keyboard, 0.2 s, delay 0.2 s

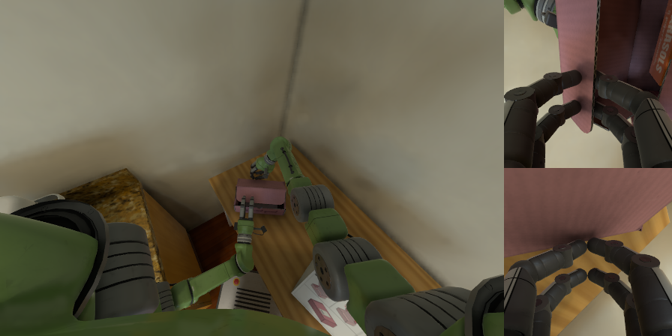R 19 750 507, -42 91 5, -90 -42 8, 0, tips 18 -8 144, 18 7 147, -18 7 146, -18 -9 146. L -17 707 339, 9 -15 98, 1 99 15, 4, tips 19 6 147, 18 -14 145, -18 -15 146, -18 6 146. Base. Camera 852, 0 80 59, 100 0 0

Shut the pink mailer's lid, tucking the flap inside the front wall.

R> a1 r5 s5 thumb 0 -2 1 index 0 2 1 middle 0 3 1 ring 0 -3 1 L> f4 w4 k7 j1 z27 thumb 0 15 0 index 0 -13 1 middle 0 -12 1 ring 0 13 0
